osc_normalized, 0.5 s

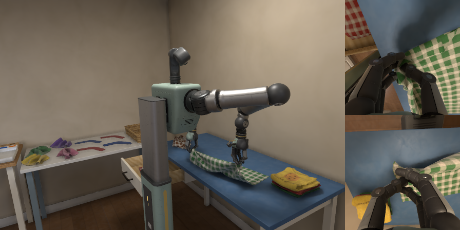R 301 -276 1002, -5 0 -100, 0 100 0, 0, tips 0 0 141, 23 -5 141, 0 15 149, -23 -6 142. L 290 193 934, -9 0 -100, 94 -33 -9, 0, tips 0 4 141, 23 -4 144, 0 -14 147, -23 -2 143. Base. Camera -647 -1148 1559, 49 84 -21, 86 -51 -5

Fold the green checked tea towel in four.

[0.000, 0.000, 0.000, 0.000, 0.000, 0.000, 1.00, 0.000, 0.000, 0.000, 0.000, 0.000, 0.000, 0.000, 0.000, 0.000, 0.000, 0.000, 0.000, -0.002, 0.025, 0.011, 0.000, 0.000, 0.000, 0.78, 0.000, 0.170, 0.070, 0.000, -0.101, 0.029, 0.000, -0.098, 0.033, 0.000, -0.089, 0.031, 0.000, 0.000, 0.000]
